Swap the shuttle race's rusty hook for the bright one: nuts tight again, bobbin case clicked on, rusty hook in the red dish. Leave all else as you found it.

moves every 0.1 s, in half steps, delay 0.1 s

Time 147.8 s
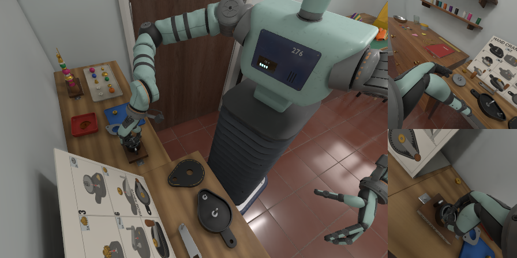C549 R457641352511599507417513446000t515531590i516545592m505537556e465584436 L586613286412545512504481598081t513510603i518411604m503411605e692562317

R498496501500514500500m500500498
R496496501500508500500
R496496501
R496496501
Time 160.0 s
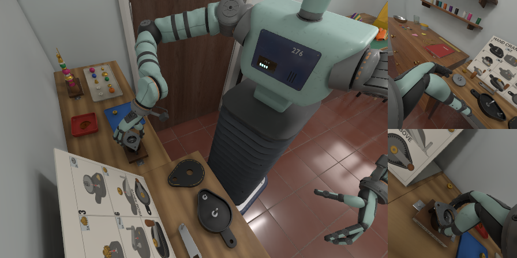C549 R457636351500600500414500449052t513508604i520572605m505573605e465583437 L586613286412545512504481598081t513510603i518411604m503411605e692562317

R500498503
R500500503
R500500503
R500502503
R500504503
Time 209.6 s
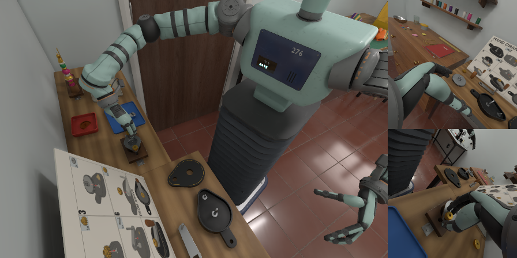C549 R452636359501600500586500448024t513521604i520558606m505557605e464579431 L586613286412545512504481598081t513510603i518411604m503411605e692562317

R503496500500404500500t500505500i500494499m500496500
R501496502501446502500t500504500i500493499m500496500
R501496502502482503500t500499500m500496500
R501498504t500499500i500498500m500496500
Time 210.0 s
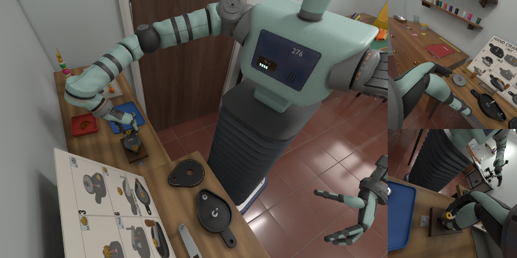C549 R452636359501600500600499491014t513524605i520551605m505552605e466579418 L586613286412545512504481598081t513510603i518411604m503411605e692562317

Ri500501500m500496500
Rt500505499i499499500m500500499
Rt501508498i499497499m500499499
hold
R500498503t500507498i499496499m500498499
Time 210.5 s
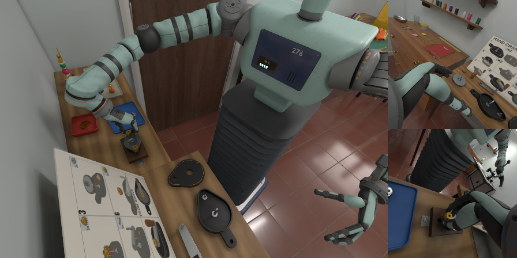C549 R452636359500600500600500491013t513525604i520551605m505551605e466579418 L586613286412545512504481598081t513510603i518411604m503411605e692562317

Rt500508498i499495499m500497499
Rt501508498
Ri499494498
R501498502500502500500t501509498m500496499
R501498502500532500500e494496531
R501498502498576501500
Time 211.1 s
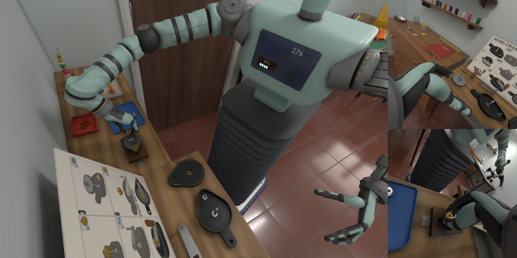C549 R452636359500600501599500487011t513526604i520550605m505550605e465579421 L586613286412545512504481598081t513510603i518411604m503411605e692562317

R500496503498602501500t501510497
R500496503499608498500t501512496i499494498m500497498
R500498503499608498500t502513496i499493498m500496498e498478591
R500498503498610501500
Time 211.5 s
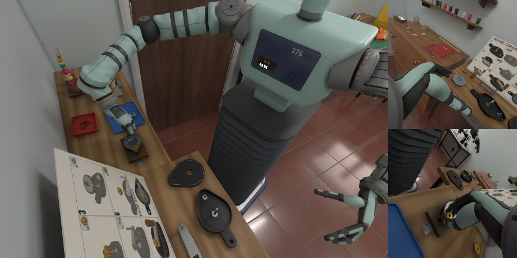C549 R452636359500600501571501429011t512526604i520550605m505550605e464578437 L586613286412545512504482598081t513510603i518411604m503411605e692562317

R500498503498602501500
R501496502498592501500
R501498502500588500500
R503498500499588498500e503510510
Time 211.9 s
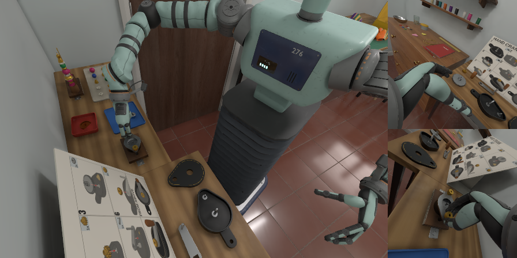C549 R452636359500600502493502400010t512527604i520550606m505550605e464568450 L586613286412545512504481598081t513510603i518411604m503411605e692562317

R501498502497590500500
R501498502498598501500
R501496502500604503500
R500496500500608503500
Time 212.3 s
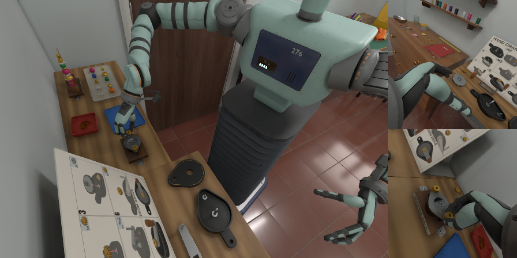C549 R452636359501600500429501429010t512527604i520550606m505551605e464575447 L586613286412545512504481598081t513510603i518411604m503411605e692562317

R498498501501610502500
R500498503501610502500
R501498502503606500500t503510497i499493497e505510407
R500496500504574502500t501504499i499497499m500498499
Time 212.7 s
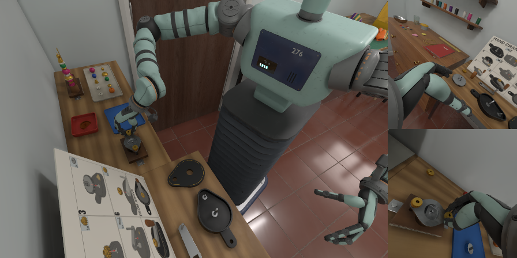C549 R452636359501600499400501494010t512527604i520550606m505550605e464580435 L586613286412545512504481598081t513510603i518411604m503411605e692562317

R501496502502530503500t499500500i500501500m500501500
R500496503501474502500t500499500i500502500
R500498503502422499500t500499500i500502500m500502500
R500498503500398500500t500498500i500503500m500503500
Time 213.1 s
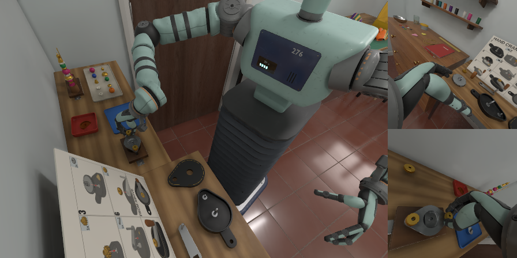C549 R452636359500600500400500509014t511525604i521551605m505552605e464581433 L586613286412545512504481598081t513510603i518411604m503411605e692562317

R500496503498390501500t500496500i500505500m500505500
R500496503500388500500t501495500i500506500m500505500
R501498502499390498500t501497500e502460560
R501496502499394498500
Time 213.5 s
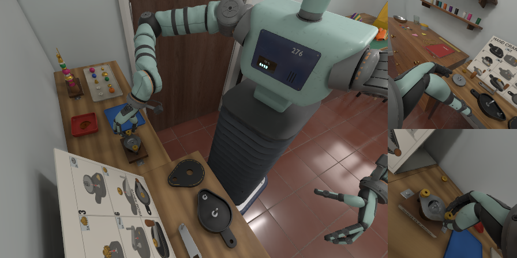C549 R452637359500600501420501441021t512522604i520556605m505556605e464578446 L586613286412545512504481598081t513510603i518411604m503411605e692562317

R500496503499400498500
R498496501497406500500
R496496501497410500500
R496496501499408498500
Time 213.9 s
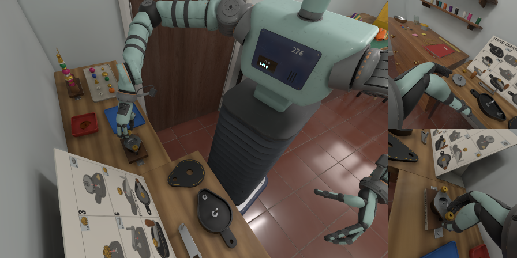C549 R452637359500600501484501401025t512521604i520558605m505558605e464570451 L586613286412545512504481598081t513510603i518411604m503411605e692561317

R500496500499400498500
R503496500499394498500
R504496499499390498500
R504496499500390500500t500504500i500496500m500497500
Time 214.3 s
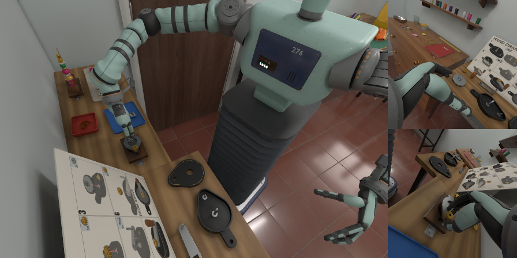C549 R452637360500600501555501417025t512521604i520558605m505558605e464577442 L586613286412545512504481598081t513510603i518411604m503411605e692561317

R503496500500390500500t500505500i500494500m500496500
R501496502500400500500t500505500
R501496502501440502500t500504500i499494500m500496500
Rt500499500i499494500m500496500
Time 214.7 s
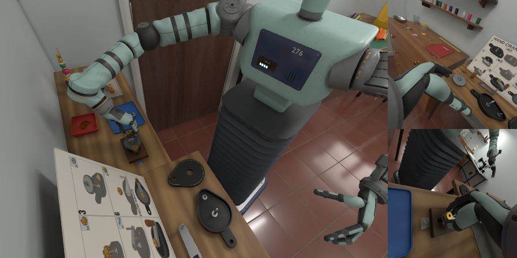C549 R452636359501600499598499482017t512524604i521554606m505555605e465580421 L586613286412545512504481598081t513510603i518411604m503411605e692561317

Rt500499500m500496501
Ri500499500m500496501
R500498503501510502500t500504499i500497499m500500499
R500498503501550502500t501508498i499495498m500499498
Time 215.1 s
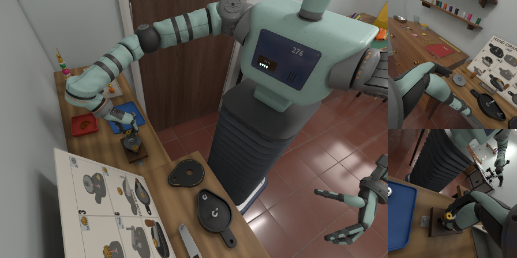C549 R452636359500600500599500489014t512523605i520550606m505550606e466579419 L586613286412545512504481598081t513510603i518411604m503411605e692561317

R500498503500588500500t501508498e485496591
R498496504498604501500t502509498i499495498m500498499
R498496504498610501500t502509498i499494498
R500496503498610501500t502510498i499493498m500497499
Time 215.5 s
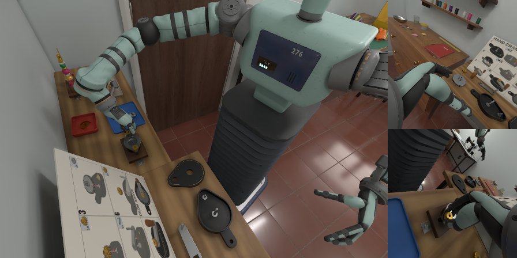C549 R452636359499600501579501439012t512526604i520550606m505551604e463578434 L586613286412545512504481598081t513510603i518411604m503411605e692562317

R500498503500608500500t502510497i498491497m499495498
R500498503499600498500t502512497
R501496502497594500500
R502498503497590500500
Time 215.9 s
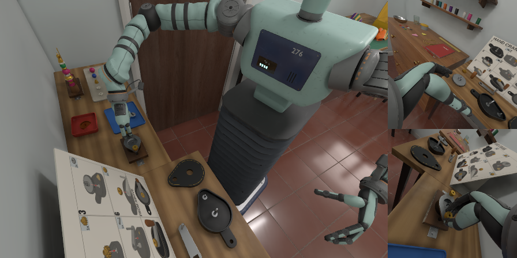C549 R452636359500600502502502400010t512527604i520550606m505550604e464570450 L586613286411545512504481598081t513510603i518411604m503411605e692562317

R502498503497588500500t503511496e505518509
R501498502498594501500
R500496503498602501500
R501496502500608503500
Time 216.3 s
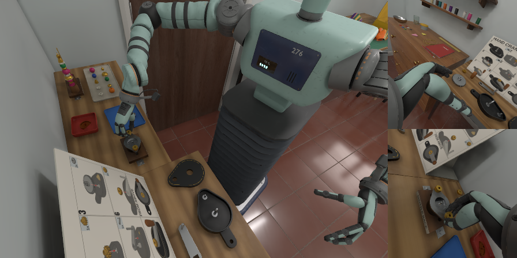C549 R452636359501600501445501417010t512527604i520550606m505550604e464573451 L586613286412545512504481598081t513510603i518411604m503411605e692561317

R501498502501608502500
R501498502501608502500e500524416
R500496503501608502500
R501496502501592502500t501507498i499494498m500498499
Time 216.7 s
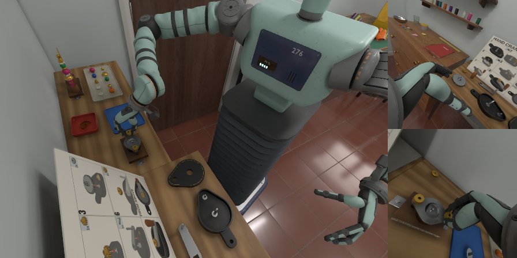C549 R452636359501600499401501483010t512527604i520550606m505549604e464580437 L586613286412545512504481598081t513510603i518411604m503411605e692561317

R501496502503554500500t500502500i500499500m501500500
R500496503503504500500t500499500i500501500m500501500
R500496503502446499500t501499500i500502500m500502500
R500498503500406500500t501499500i500503500m499502500e497498577
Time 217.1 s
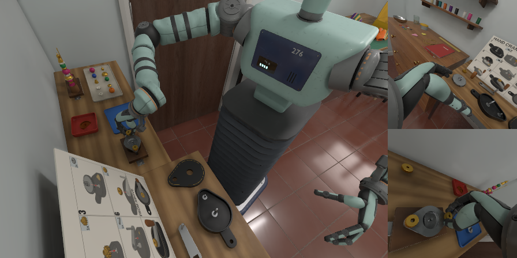C549 R452636359500600500402500517013t512525604i520551606m505550604e464581431 L586613286412545512504481598081t513510603i518411604m503411605e692561317

R500498503498392501500t500498500i500503500m500503500
R502498503500388500500t500495500i500508500m500505501
R501498502499388498500i500506500m501505501
R501498502499392498500t500498500m501504501
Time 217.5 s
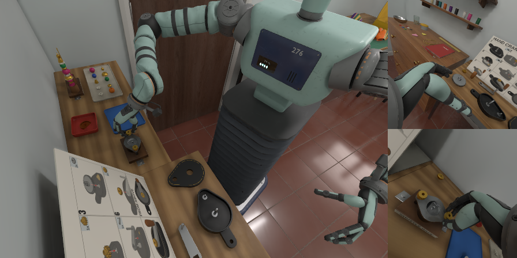C549 R452637359500600501420501441021t512522604i520556606m505554605e464577448 L586613286412545512504481598081t513510603i518411604m503411605e692561317

R501496502499398498500
R500496503499402498500i500500499
R498496501497406500500m500501500
R497494500497410500500
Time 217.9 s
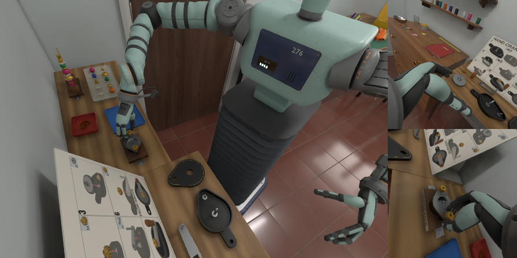C549 R452637360500600502475502403025t512520604i520559606m505557605e464572451 L586613286412545512504481598081t513510603i518411604m503411605e692561317

R499494498499406498500
R503496500499396498500
R503496500499390498500
R503496500499390498500m500499500
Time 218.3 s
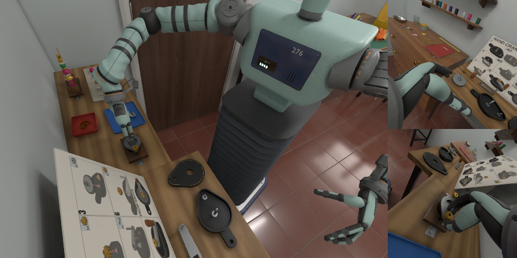C549 R452636360500600501555501417025t512521604i520558605m505558605e464578440 L586613286412545512504481598081t513510603i518411604m503411605e692561317

R503496500500390500500t500505500i500496500m500495500
R503498500501390502500
R503496500501420502500m500495500
R501496502501464502500t500504500i500496500m500495500
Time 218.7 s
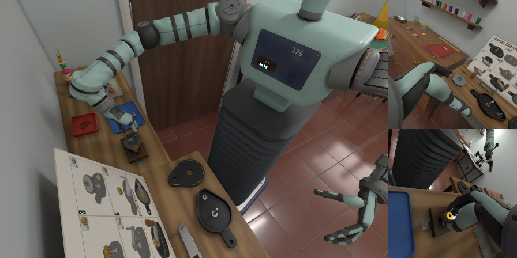C549 R452636359500600499598499482018t513524604i520555605m505554605e466580420 L586613286412545512504481598081t513510603i518411604m503411605e692561317

Rt500499500i500496500m500495500
Rm500496500
Ri500496501m500499500
Ri500496500m500500499
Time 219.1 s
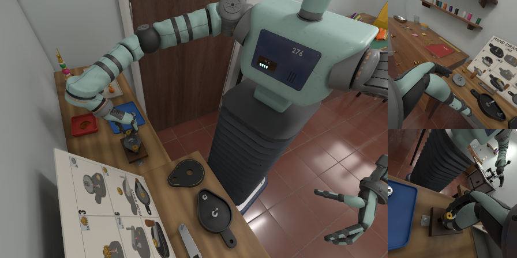C549 R452636359500600500600500491014t512524605i520552605m505550606e466580419 L586613286412545512504482598081t513510603i518411604m503411605e692561317

R500498503500510500500t501506499i499499499m500496498
R500498503500550500500t501511497i499498498m500494497e489496547
R500498503500590500500t501511497i499497498m500494498
R498496504500606500500t501511497i499496499m499494498
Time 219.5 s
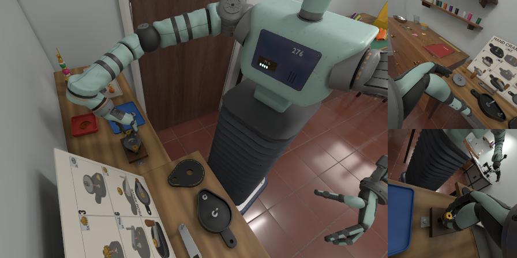C549 R452637359500600501594501466011t513526604i520551605m506549605e464579429 L586613285412545512504481598081t513510603i518411604m503411605e692562317

R501496504500610500500t501511497i499495499
R500496503498610501500t501511497i499494498m499492497
R500496503498608501500e501460568
R500496503497600500500
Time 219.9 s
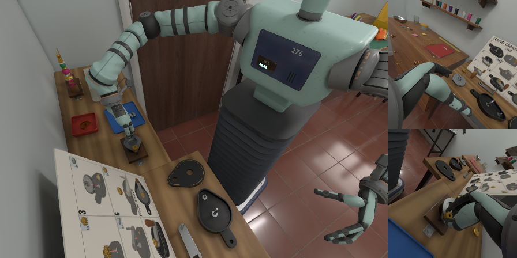C549 R452637359499600502548502412010t512527604i520551605m505549605e464577444 L586613286412545512504482598081t513510603i518411604m503411605e692562317

R500496503497592500500
R502498503499590498500e501490514
R504496502499590498500e503522508
R502496503498594501500
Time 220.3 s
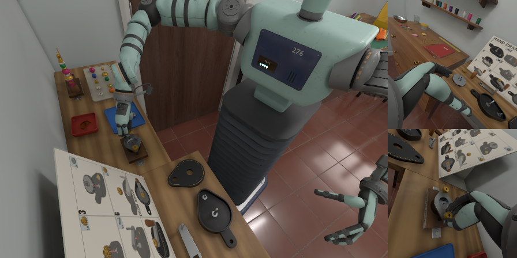C549 R452637359501600502469502405010t512527604i520551605m505549605e464571451 L586613286412545512504481598081t513510603i518411604m503411605e692561317

R501496502498602501500
R501496502500606503500
R501496502501610502500
R501496502501610502500
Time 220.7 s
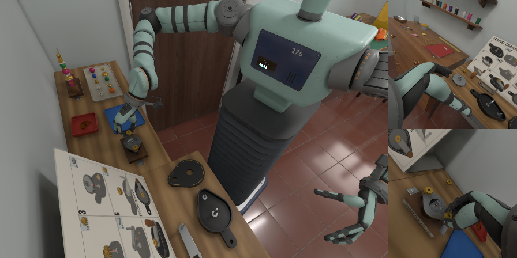C549 R452636359501600500417501445010t512527604i520551605m505549605e464577446 L586613286412545512504481598081t513510603i518411604m503411605e692561317

R501496502501608502500e503514408
R501496502501592502500t501507498i499497499m500496498
R501496502501554502500t500502500i500499500m500499500
R501496502501504502500t501500500i500501500m500501500
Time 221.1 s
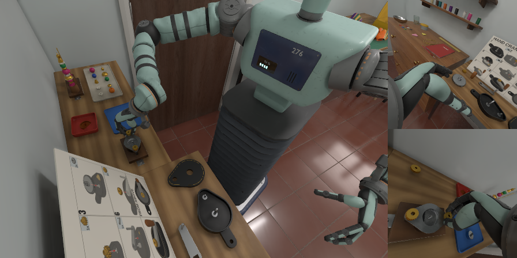C549 R452636359500600499403501524011t512526604i520550605m505549605e464580427 L586613286412545512504481598081t513510603i518411604m503411605e692561317

R501496502502446499500t501499500i500502500m500502500
R501498502502406499500t501499500i500503500m500502500
R500498503500392500500t500498500i500503500m500503500
R500496503498390501500t500495499i500506500m500508499e499472582
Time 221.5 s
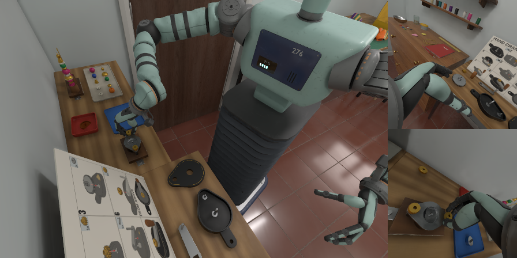C549 R452636359501600500401501489014t513524605i520552605m505551606e464581436 L586613286412545512504481598081t513510603i518411604m503411605e692561317

R501496502497388500500t500496500
R501498502499392498500t500498500m500505500
R501498502499398498500
R501496502499404498500
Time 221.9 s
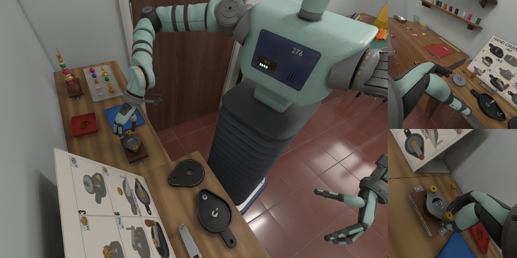C549 R452637359500600501442501419025t513520604i520558605m505558605e464575450 L586613286412545512504481598081t513510603i518411604m503411605e692561317

R498496501499408498500
R497496502499410498500
R498496501499404498500
R502496499499396498500
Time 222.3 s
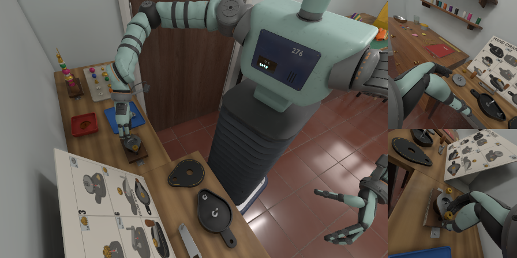C549 R452636360500600501509501400025t513521604i520558605m505558605e464572450 L586613286412545512504481598081t513510603i518411604m503411605e692561317

R504496499499390498500
R503496500497390500500t500501500i500501501m501499500
R503496500500390500500t500505500i500496501m501495500
R504498502501390502500i500496500
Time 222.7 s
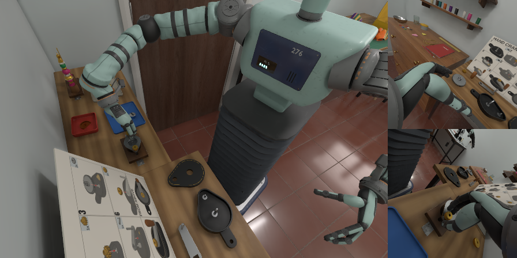C549 R452636359500600500578500438025t513521604i520558605m505558605e464579435 L586613286412545512504481598081t513510603i518411604m503411605e691561317

R503496500501418502500t500505500i500494500m500494500
R501496502501464502500t500504500i500493500m500494500
Rt500499500m500494500
R501496504501498502500t500501499i499499499m500499499
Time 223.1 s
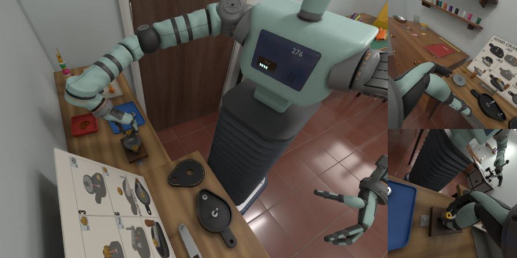C549 R452636359501600499600499490014t513525605i520553606m506552606e466580419 L586613285412545512504481598081t513510603i518411604m503411605e692561317

Rt500507498i499498499m499498498
R500498503t501513496i499497498m499496497
R500498503501530502500t501514496i499495498m499494497
R501498502501574502500i499494498e488498571
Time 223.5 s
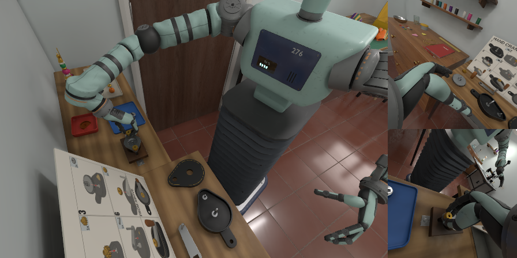C549 R452636359500600500599500488011t513527604i520551605m505550605e465580421 L586613286412545512504481598081t513510603i518411604m503411605e692561317

R501498504500600500500
R501498504499606498500
R500498503500608500500
R500498503498608501500e500466577
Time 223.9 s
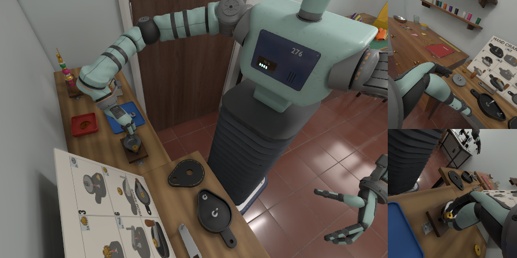C549 R452636359500600501572501431010t512527604i520551605m505550604e464579437 L586613286412545512504481598081t513510603i518411604m503411605e692561317

R500498503498604501500
R500498503498596501500
R501498502499592498500
R503498500499588498500e504510515
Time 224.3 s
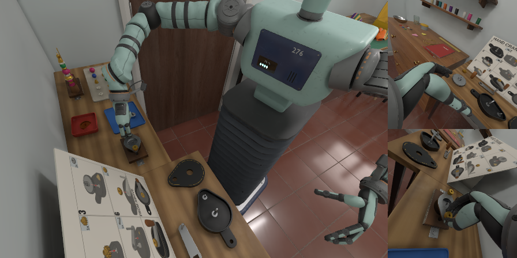C549 R452637359500600502493502400010t512528604i520551605m505550605e464569451 L586613286412545512504481598081t513510603i518411604m503411605e692561317

R501498502500590500500
R500498503498598501500
R498498501500606503500
R498498501501610502500
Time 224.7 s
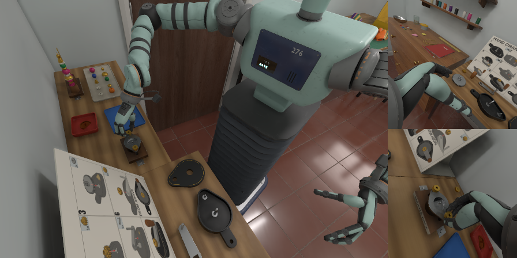C549 R452637359501600501437501422010t512528604i520551605m505550605e464574450 L586613286412545512504481598081t513510603i518411604m503411605e691561317

R498498501501608502500
R498498501501608502500
R498498501501606502500t502510497i499495498m500496499
R500496503501574502500t501505499i500498500m500499500
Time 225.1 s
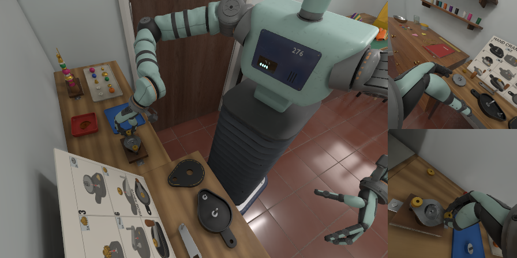C549 R452637359501600499400501493010t512527604i520551605m505549604e464581435 L586613286412545512504481598081t513510603i518411604m503411605e691561317

R500496503501532502500t500501500i500501500m500501500
R500498503502474499500t501500500i500502500m500501500
R500498503502422499500t501499500i500503500m500502500e496498562
R500498503500396500500t501498500i500503500m500503500
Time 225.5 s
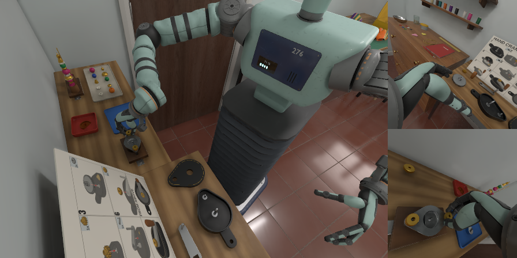C549 R452636359501600500400501509013t512525604i520552605m505551605e464582433 L586613286412545512504481598081t513510603i518411604m503411605e692561317

R500498503500390500500t500496499i500505500m500506499
R500498503500390500500t500496500m500505500
R501498502499388498500t500497500i500504500m501504500
R502498503499394498500m501502501
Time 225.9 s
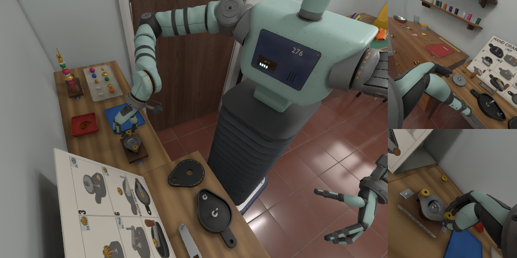C549 R452637359500600501419501441021t512522604i520556605m505556604e464578446 L586613286412545512504481598081t513510603i518411604m503411605e692561317

R501496502499400498500
R498496501499404498500
R497496502497406500500m500501500
R497494500497404500500
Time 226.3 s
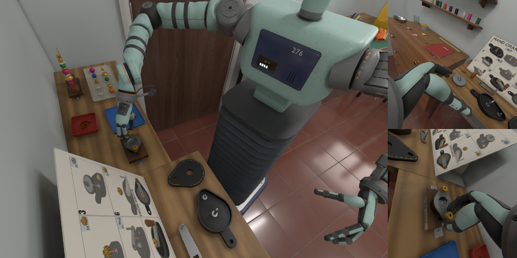C549 R452637360500600502483502401024t512521604i520558605m506558605e464572451 L586613286412545512504481598081t513510603i518411604m503411605e692561317

R502496499498398497500
R503496500499392498500
R503496500499390498500
R503496500500390500500t500504500i500497500m500496500
